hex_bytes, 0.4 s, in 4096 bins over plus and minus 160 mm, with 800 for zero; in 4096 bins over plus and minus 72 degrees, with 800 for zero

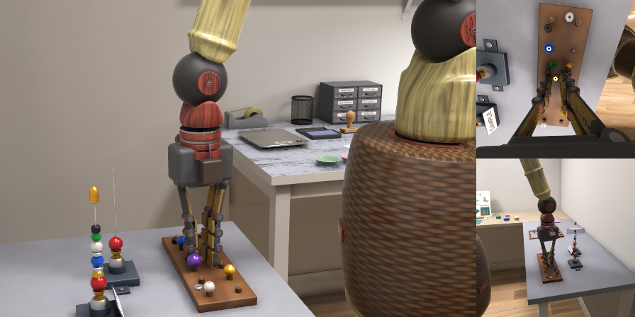R -55 416 973, 0 100 0, 90 0 44, 16. Camera 449, 0 26 97, 100 -1 0

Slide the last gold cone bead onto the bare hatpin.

8027F37C2800800800E3F
